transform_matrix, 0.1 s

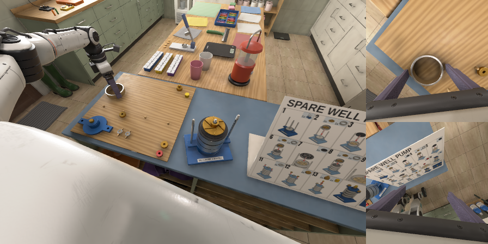R 360 -400 1202, 0 0 -100, -48 -88 0, 128. L 525 582 854, 0 0 -100, -51 -86 0, 112. Base. Head 23 54. Camera 137 28 1357, 54 23 -81, 39 -92 0
right matrix: 0.878 -0.478 -0.002 0.360 -0.478 -0.878 0.000 -0.400 -0.002 0.000 -1.000 1.202; gripper: 0.128
left matrix: 0.859 -0.511 0.002 0.525 -0.511 -0.859 0.005 0.582 -0.001 -0.005 -1.000 0.854; gripper: 0.112
base: 0.000 0.000 0.000
head: 0.398 0.950

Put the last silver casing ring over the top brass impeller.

left matrix: 0.859 -0.511 0.002 0.525 -0.511 -0.859 0.005 0.582 -0.001 -0.006 -1.000 0.854; gripper: 0.086
head: 0.397 0.948
